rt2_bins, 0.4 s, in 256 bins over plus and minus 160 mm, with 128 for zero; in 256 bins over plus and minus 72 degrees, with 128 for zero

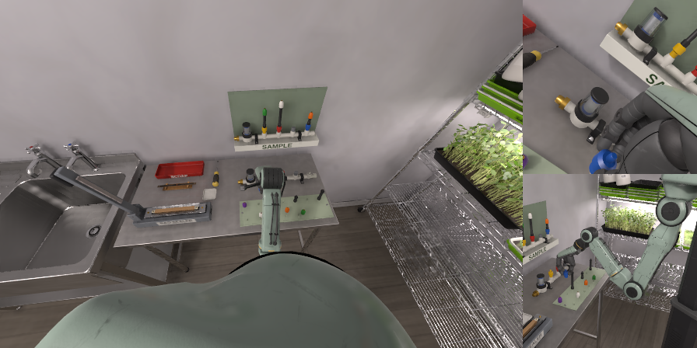R 520 227 144, 1 0 -100, 86 51 1, 19, tips 19 36 148, 31 75 150, 7 74 150, -13 50 70. Base. Head 25 51. Camera 98 32 818, 57 27 -78, 42 -91 0

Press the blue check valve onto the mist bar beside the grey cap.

0 193 101 134 128 128 128 245 128 128 128 128 128 128 128 128 128 128 129 126 128 128 128 128 128
